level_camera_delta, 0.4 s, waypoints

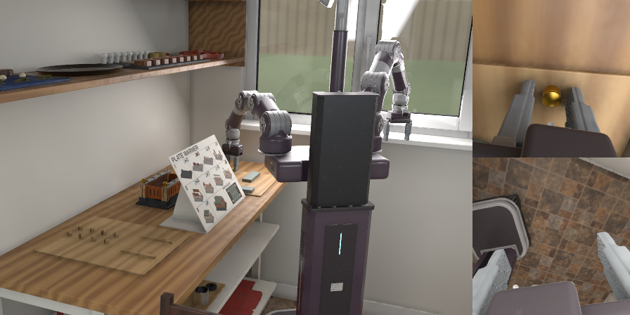R 748 482 2213, 0 100 0, 98 0 17, 94. L -8 692 2378, 0 100 1, 90 1 -44, 36. Base. Camera 717, 1 26 97, 100 -2 0

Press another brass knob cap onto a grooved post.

R500500500 L500500500500500500464 B500500500
